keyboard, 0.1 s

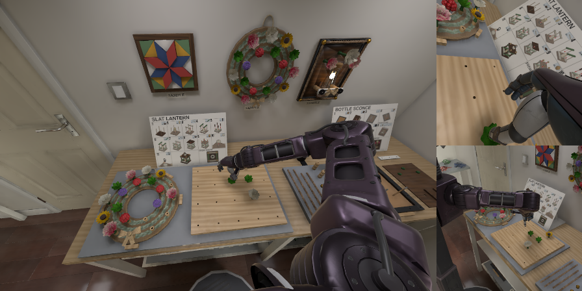R 36 570 404, 0 100 0, -70 0 72, 52, tips 13 7 104, 20 72 105, 5 72 105, -8 34 55, -18 33 50. Base. Head -26 44. Camera 710, 0 70 72, 100 0 0

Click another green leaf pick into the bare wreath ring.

> d7 f7 w3 q1
